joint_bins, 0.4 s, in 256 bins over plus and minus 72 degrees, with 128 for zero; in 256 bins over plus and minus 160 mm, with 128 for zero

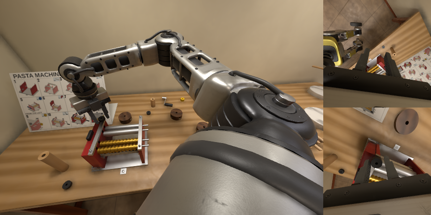R joints 99 36 -103 92 -83 82 -116, 480 -156 987, 0 0 -100, -15 -99 0, 34. L joints 138 47 -98 98 -53 111 136, 360 215 1267, 0 0 -100, 98 -17 0, 37. Torso joints 445. Base. Head -52 42. Camera 91 -66 1325, 45 -59 -67, -79 -61 0

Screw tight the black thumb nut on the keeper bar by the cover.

126 129 130 128 127 129 86 0 128 128 128 128 128 128 128 85 128 128 128 128 128 128
